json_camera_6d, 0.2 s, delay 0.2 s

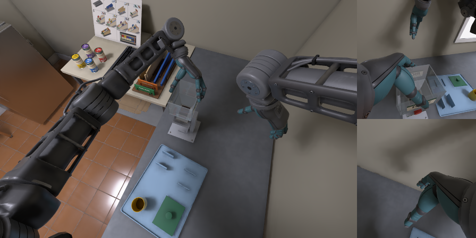R 255 4 481, -5 28 96, 87 48 -9, 96, tips 15 -12 123, 21 106 124, 4 106 125, -13 107 122. L 29 -96 585, -21 86 47, -93 -32 17, 96, tips 15 13 122, 21 -105 124, 4 -103 126, -13 -104 122. Base. Head 22 63. Camera 804, 0 -45 -89
{"right": {"position": [0.255, 0.004, 0.481], "rotation": [0.488, -0.831, 0.266, 0.871, 0.482, -0.093], "gripper": 0.096, "thumb": [0.015, -0.012, 0.123], "index": [0.021, 0.106, 0.124], "middle": [0.004, 0.106, 0.125], "ring": [-0.013, 0.107, 0.122]}, "left": {"position": [0.029, -0.096, 0.585], "rotation": [-0.294, 0.406, -0.865, -0.933, -0.318, 0.168], "gripper": 0.096, "thumb": [0.015, 0.013, 0.122], "index": [0.021, -0.105, 0.124], "middle": [0.004, -0.103, 0.126], "ring": [-0.013, -0.104, 0.122]}, "base": [0.000, 0.000, 0.000], "head": [0.386, 1.105]}

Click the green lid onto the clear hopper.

{"right": {"position": [0.255, 0.004, 0.481], "rotation": [0.488, -0.831, 0.266, 0.871, 0.482, -0.093], "gripper": 0.096, "thumb": [0.015, -0.012, 0.123], "index": [0.021, 0.106, 0.124], "middle": [0.004, 0.106, 0.125], "ring": [-0.013, 0.107, 0.122]}, "left": {"position": [0.028, -0.095, 0.586], "rotation": [-0.292, 0.406, -0.866, -0.933, -0.320, 0.164], "gripper": 0.096, "thumb": [0.015, 0.022, 0.117], "index": [0.021, -0.115, 0.119], "middle": [0.004, -0.115, 0.121], "ring": [-0.013, -0.116, 0.117]}, "base": [0.000, 0.000, 0.000], "head": [0.384, 1.105]}
